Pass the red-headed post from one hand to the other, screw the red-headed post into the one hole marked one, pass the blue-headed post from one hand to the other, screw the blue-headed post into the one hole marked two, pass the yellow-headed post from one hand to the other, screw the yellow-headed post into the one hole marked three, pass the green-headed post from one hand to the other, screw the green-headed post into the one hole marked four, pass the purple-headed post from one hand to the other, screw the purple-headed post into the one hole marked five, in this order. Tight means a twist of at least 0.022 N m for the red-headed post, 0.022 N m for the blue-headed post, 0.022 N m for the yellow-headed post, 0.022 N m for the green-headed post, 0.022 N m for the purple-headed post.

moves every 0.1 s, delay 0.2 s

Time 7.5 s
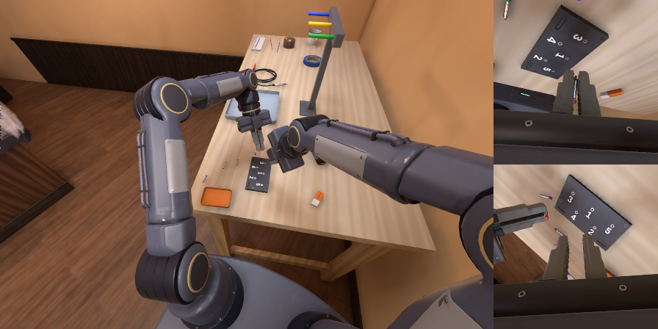C552 R514623357478587545538550422016e553535264 L508637377527582449592493539005e452565342

R492503517 L498495493491498499500
R496500508 L499497495495499500500
hold
hold
hold
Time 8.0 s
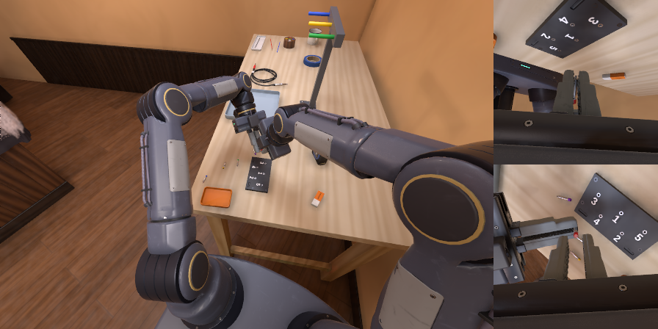C552 R509625368478587545538550422016e547541275 L507635373531571436590500544005e451570345

L500499499
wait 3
R500504501502500502500
R499509503504500503500
R498512505504500502500
R497512505
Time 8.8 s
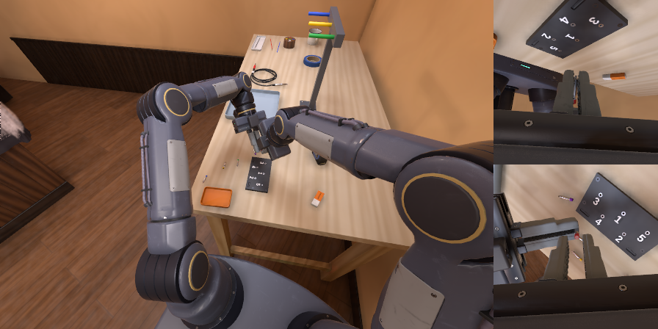C552 R509626369477585547537552423016e547541275 L506635373531571437590500544005e451570345

R498510504501500501500
R499505502
R500502501
hold
hold
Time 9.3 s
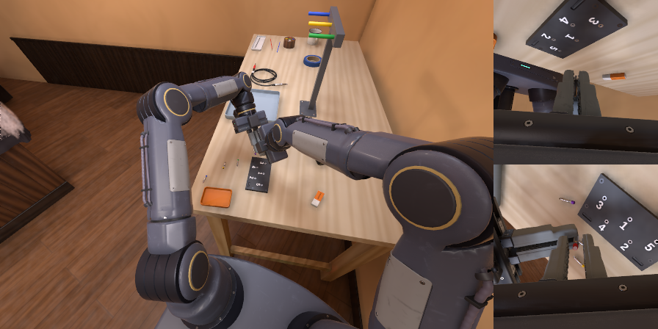C552 R507631371475584549536555425016e547543278 L506635373531571437590500544005e451570345

R500499498500500500484
hold
hold
R501499499
hold
hold
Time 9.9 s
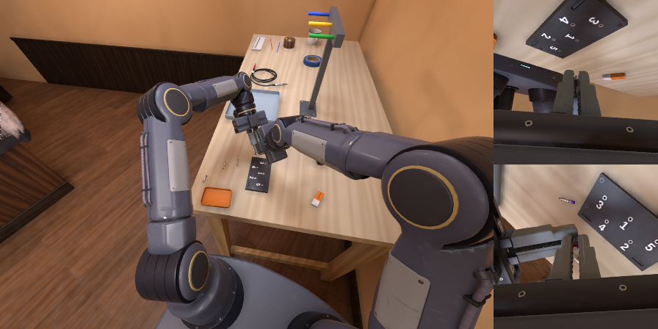C552 R507632371475584549536555424006e547543279 L506635373531571437590500544005e451570345

hold
R501499499501500500500
hold
hold
L500499499500500500531
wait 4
